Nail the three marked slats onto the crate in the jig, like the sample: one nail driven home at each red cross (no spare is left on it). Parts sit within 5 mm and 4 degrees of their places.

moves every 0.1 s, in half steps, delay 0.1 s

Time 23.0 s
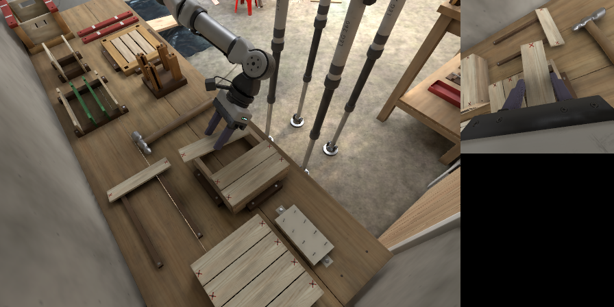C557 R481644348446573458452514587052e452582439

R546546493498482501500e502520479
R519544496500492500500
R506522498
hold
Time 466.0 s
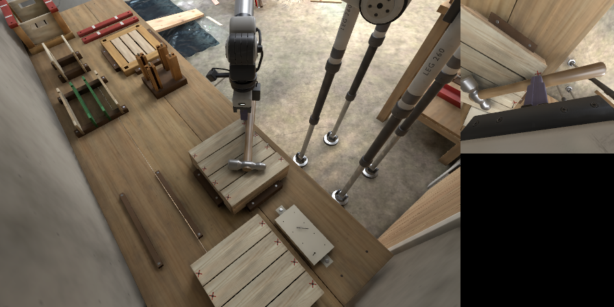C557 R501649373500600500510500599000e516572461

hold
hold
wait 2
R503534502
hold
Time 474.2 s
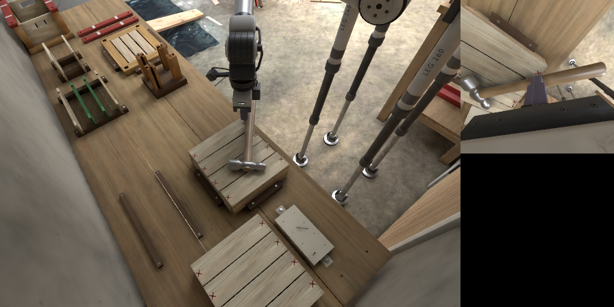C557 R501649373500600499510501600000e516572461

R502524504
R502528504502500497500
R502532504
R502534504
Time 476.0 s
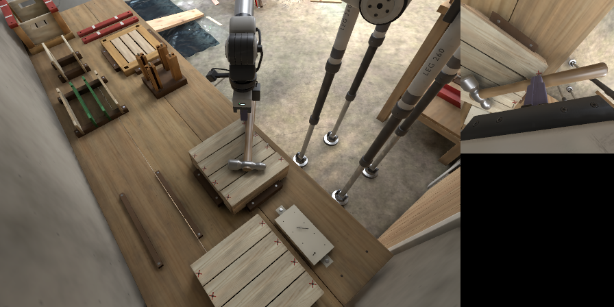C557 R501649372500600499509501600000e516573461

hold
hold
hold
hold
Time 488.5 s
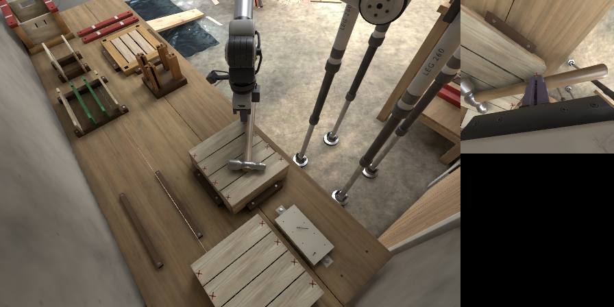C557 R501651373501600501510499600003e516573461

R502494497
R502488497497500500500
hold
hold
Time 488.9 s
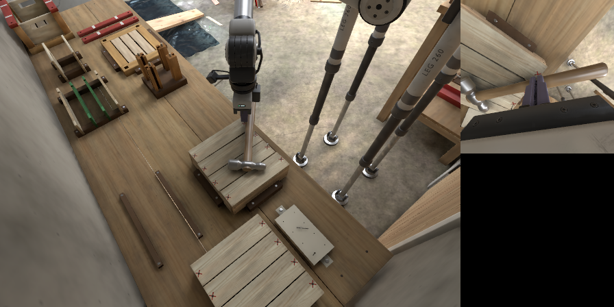C557 R501650373501600500510500600003e516572461

hold
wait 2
R500494500
R500486500
R508480499
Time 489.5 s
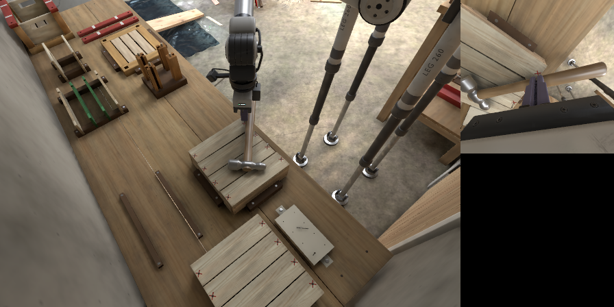C557 R501649373501600500510500600003e516572461

R516482499
R513490499
R506498499
hold
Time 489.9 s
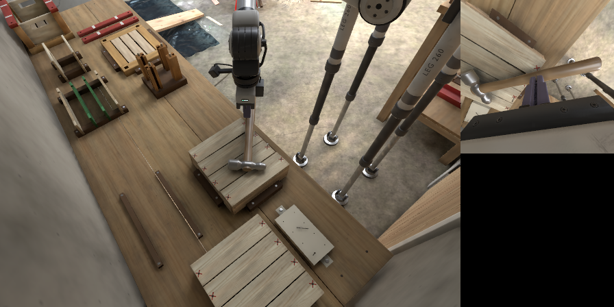C557 R503646373500600500510500600003e517570461

hold
R500500500
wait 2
R504480495e500498497
R509462484
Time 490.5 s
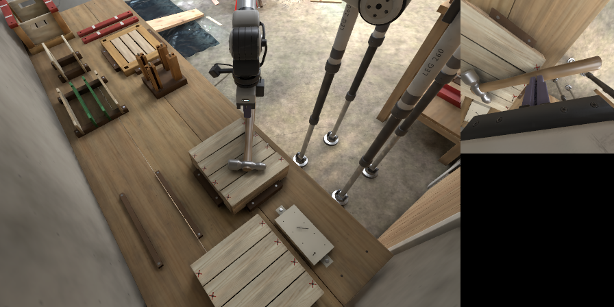C557 R503646373501600500510500600003e517570461

R523464455500500503500
R536480422502500504500
R545492399502500504500
R546498395501500506500
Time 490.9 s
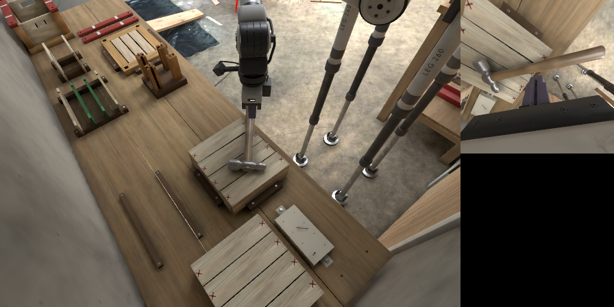C557 R508639364499600500510500600003e513567454

R546500395
R547500393501500506500
R546500392501500506500
R547500393501500506500
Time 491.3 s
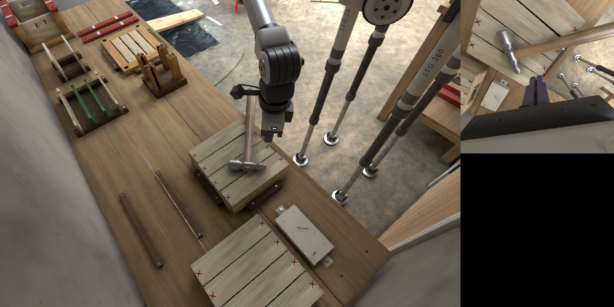C557 R517639343496600502510499600003e506565431

R546500395499500504500
R546502395501500506500e503508384
R545512397501500506500
R542530404501500506500
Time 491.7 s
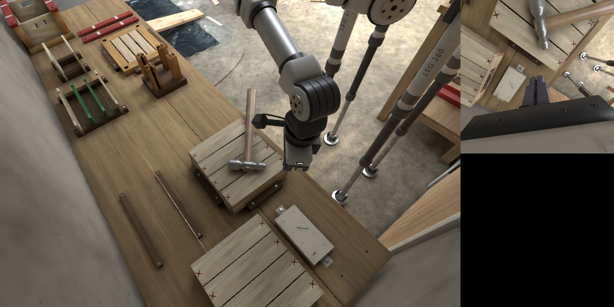C557 R527639321492600503510498599003e505564405

R530562431
R518588458
R507594483
R502578494
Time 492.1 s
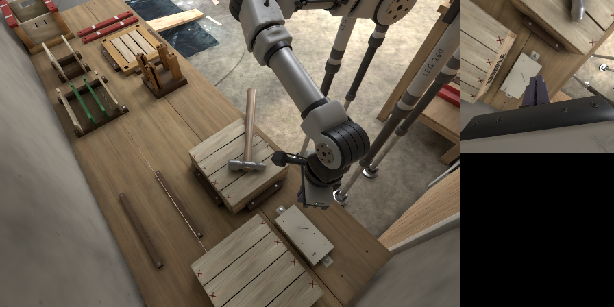C557 R534650306490599504510497599003e507571387

R500546500
hold
hold
R499500502
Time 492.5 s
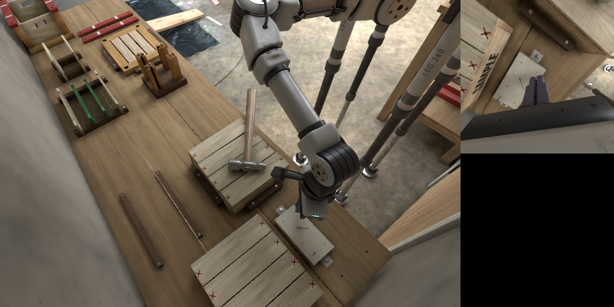C557 R534661305490599503510498599003e507577385

hold
hold
hold
R496504499
R493508500
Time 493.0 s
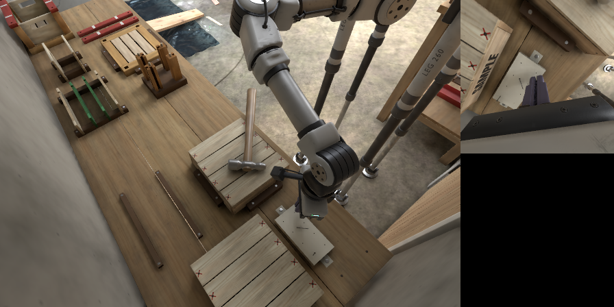C557 R534661305490599503510498599003e507577385

R493510500
R497508500
R500508500
R500508500
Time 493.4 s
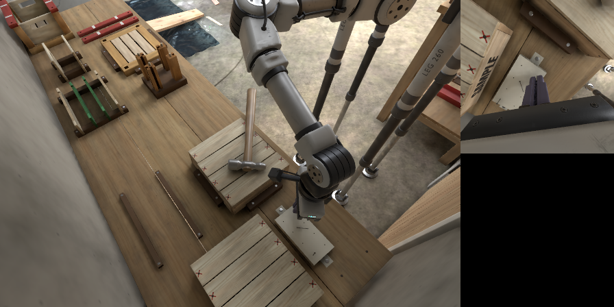C557 R533663305490599503510498599003e507578385

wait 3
R500504500
hold
R500506500
hold
hold
R500502500
R500500500
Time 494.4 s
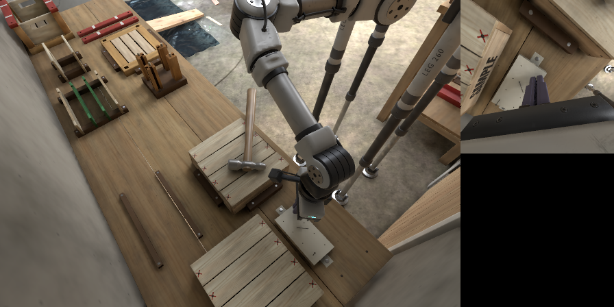C557 R533664305489599503510498599003e507578385

hold
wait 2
R501500498
hold
R500502500
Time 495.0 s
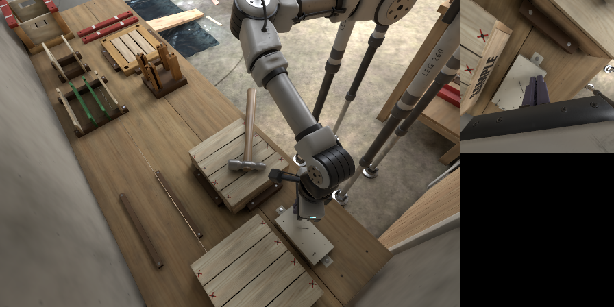C557 R533664305490599503510498599003e507578385

R500504500
hold
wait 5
R500504500
R500506500
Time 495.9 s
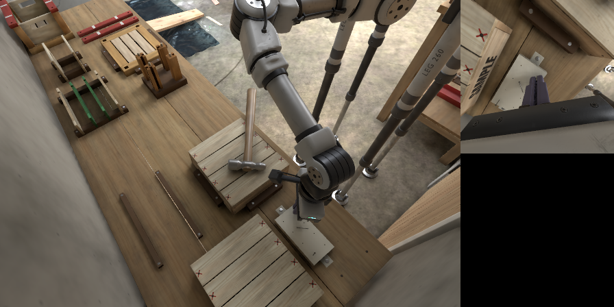C557 R533664305490599503510498599003e507578385

R500508500
R500508500
hold
hold
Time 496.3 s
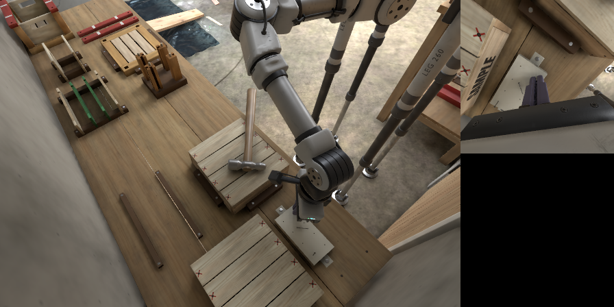C557 R533666305490599503510498599003e507579384

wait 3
R500502500
R500504500500500500513
R500504500
hold
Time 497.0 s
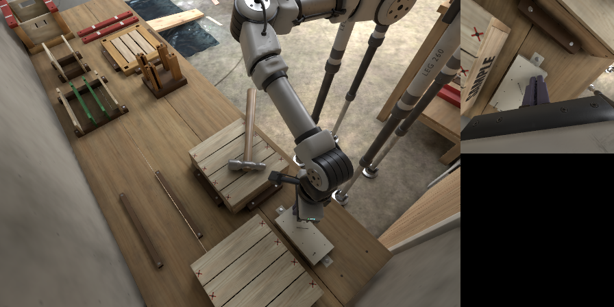C557 R533666305490599503510498599003e507579384

hold
hold
hold
R500494500499500492500
R503488500497500483500
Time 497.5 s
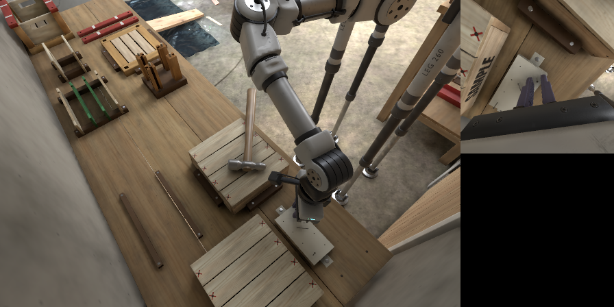C557 R533666305490599503510498599016e507580384

R503482500495500476500
R503482500494500474500
R501484498496500475500
R501488498497500480500
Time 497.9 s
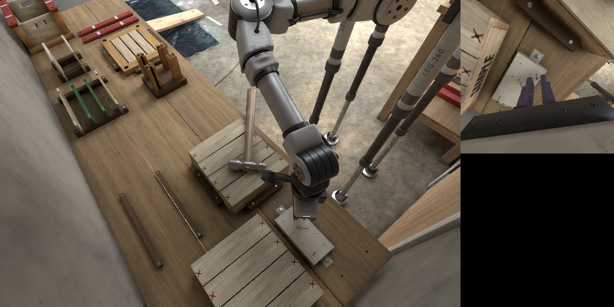C557 R533663305504600500510499600016e505582390

R500492500498500489500
hold
hold
hold
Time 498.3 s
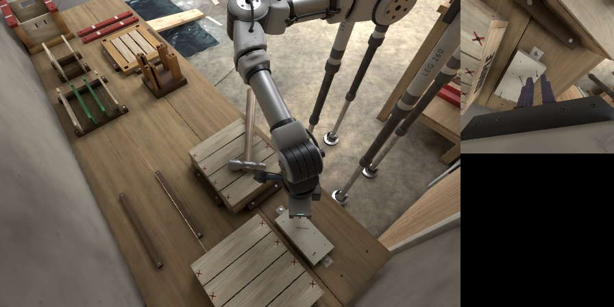C557 R533661305513599499510500600016e504584393

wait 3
R503512500
R504522501500500500485
R504518501
hold
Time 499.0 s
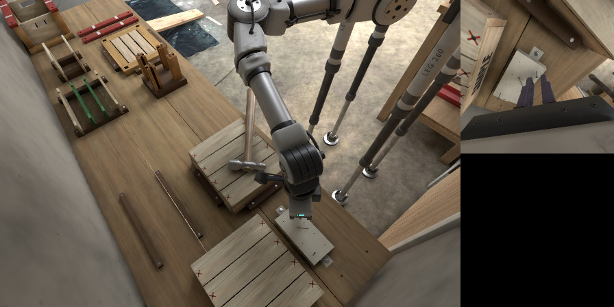C557 R534664305513599499510500600016e504585392

hold
R499500502
hold
hold
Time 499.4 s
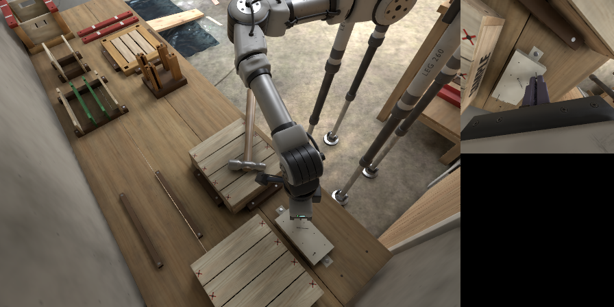C557 R534664305513599499510500600003e504586392

hold
R500480500
R500456500
R500426500
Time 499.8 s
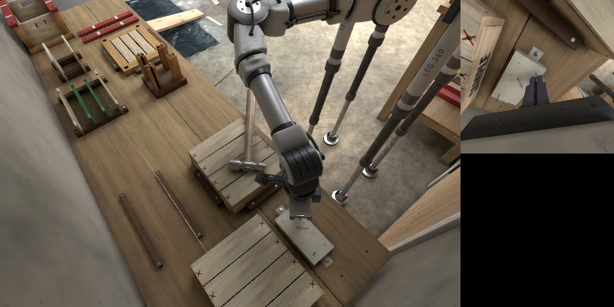C557 R534663305514599499510500600003e504585393

R499408502
R493398513
R486404529502500501500
R472432559500500503500e494468563
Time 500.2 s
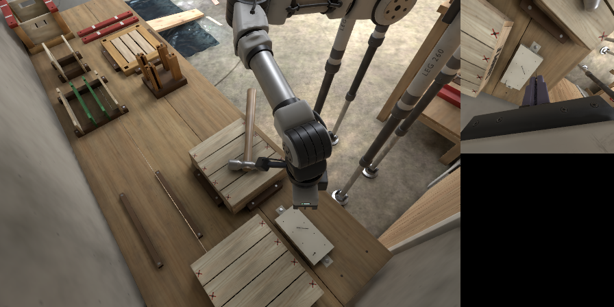C557 R534646306513599499510500600003e504576395

R456466584501500506500
R450490600501500506500
R448498603501500506500
R451502603501500506500
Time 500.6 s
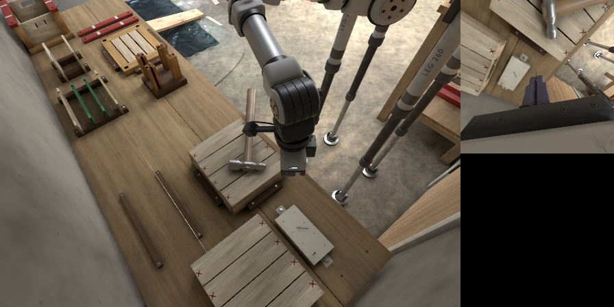C557 R526637321510600499510500600003e503570412

R451502603501500506500
R451500603503500507500
R448500603
R448500603501500506500
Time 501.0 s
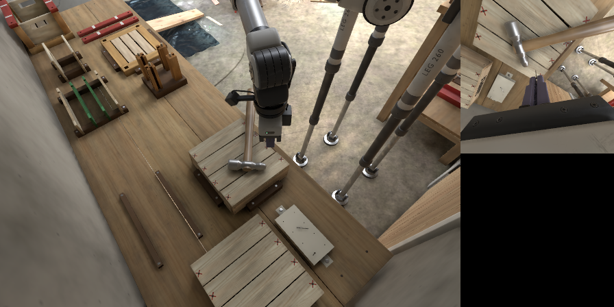C557 R516637342506600499510501600003e506568434

R449504601501500506500e535506599
R454514598503500507500
R462530586502500504500
R480550555500500503500
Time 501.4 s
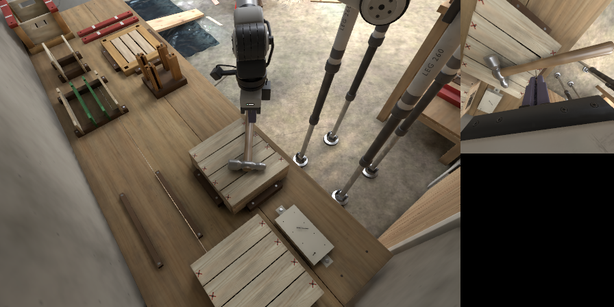C557 R505638363502600499510500600003e513569454

R496558522
R503542502502500501500
hold
hold
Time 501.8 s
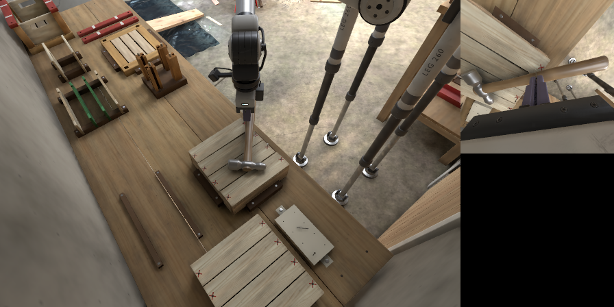C557 R503647370501600500510500600003e515573459

hold
hold
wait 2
R503506512502500497500
R505512524505500494500
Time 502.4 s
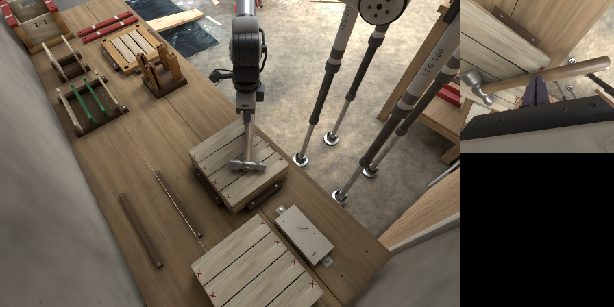C557 R503648370500600500510500600003e515573459

R506512519
R503506507
R502504501
R500504500
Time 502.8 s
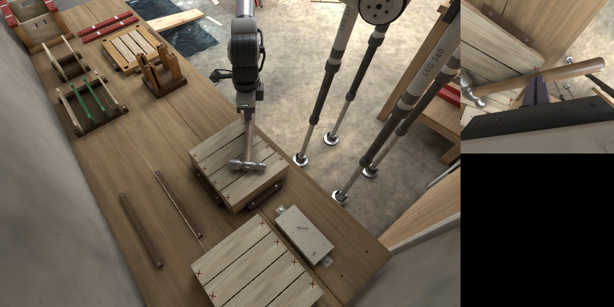C557 R504649373503600502510498599003e515574461

hold
R501504498
hold
hold
